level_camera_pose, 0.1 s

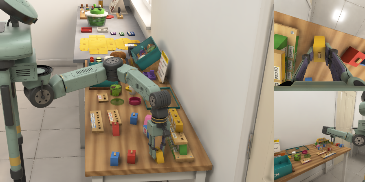R 112 893 1402, 0 100 0, -92 0 -39, 31. Base. Camera 926, 1 40 92, 100 -3 0
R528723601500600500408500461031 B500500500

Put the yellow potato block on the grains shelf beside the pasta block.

R528721601500600500408500461000
